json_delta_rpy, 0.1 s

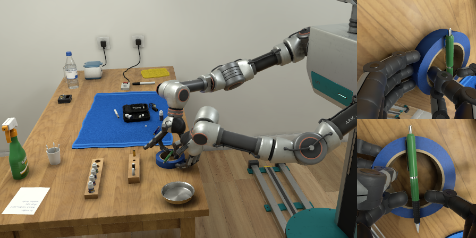R 745 -80 28, 18 17 -97, 82 -57 5, 20, tips 0 -20 129, 23 100 131, 0 18 130, -23 96 135. L 721 -18 23, 29 -42 -86, 49 -71 51, 18, tips 0 24 145, 23 -5 146, 0 -11 147, -23 -7 145. Base. Camera 1040 1215 769, -22 -88 -41, -97 26 -3

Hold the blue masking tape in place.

{"right": {"position": {"x": 0.0, "y": 0.0, "z": 2.0}}, "left": {"grip": 0.03}}
